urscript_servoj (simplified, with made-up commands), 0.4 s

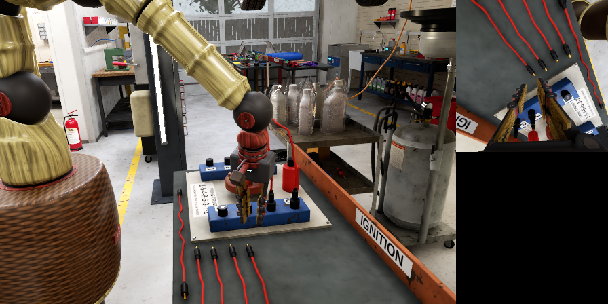R joints 15 -2 78 59 17 49 -89, 560 -73 115, 1 23 -97, -89 45 10, 26. Torso joints 330. Base. Camera 479 -814 548, 3 94 -34, 100 -5 -4
servoj([0.2540, -0.0404, 1.3578, 1.0381, 0.2989, 0.8534, -1.5467])
rq_move(205)
set_torso([0.330])
set_base([0.000, 0.000, 0.0000])

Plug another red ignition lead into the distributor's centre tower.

servoj([0.2066, -0.0330, 1.3874, 1.0384, 0.0926, 0.7678, -1.9064])
set_base([0.000, 0.000, 0.0001])
